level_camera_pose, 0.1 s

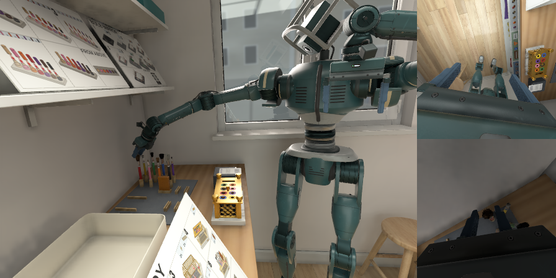R -391 326 1074, -58 77 27, 43 0 90, 36. L 377 85 579, 0 100 0, -84 0 54, 110. Base. Camera 517, -2 24 97, 100 6 0
R402582518442577527543500590036 L594521395500600500416500554110 B500500500

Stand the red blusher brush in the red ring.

R402589519
